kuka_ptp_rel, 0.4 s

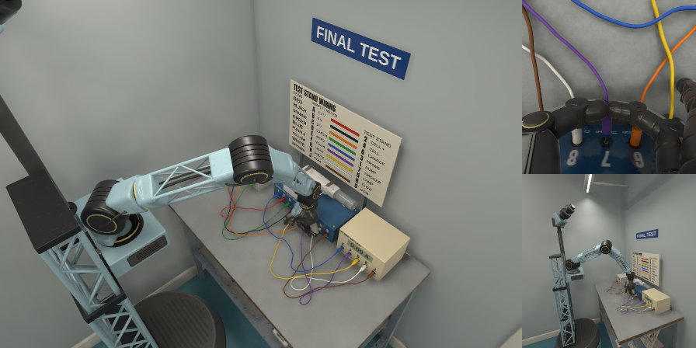R joints 43 64 30 94 -50 36 -75, 712 -264 26, 2 0 -100, 2 100 0, 0, tips 0 -13 158, 30 95 176, 0 7 161, -30 100 173. Torso joints 631. Camera -34 -911 1326, 45 56 -69, 76 -65 -4

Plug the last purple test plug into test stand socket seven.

PTP_REL {A1 -0.07, A2 0.05, A3 0.26, A4 -0.56, A5 0.30, A6 0.54, A7 -0.32}
SET_thumb({thumb_x 0.0, thumb_y -0.9, thumb_z 0.2})
SET_middle({middle_x 0.0, middle_y 3.1, middle_z 2.2})
SET_ring({ring_x 0.0, ring_y -1.2, ring_z 0.6})
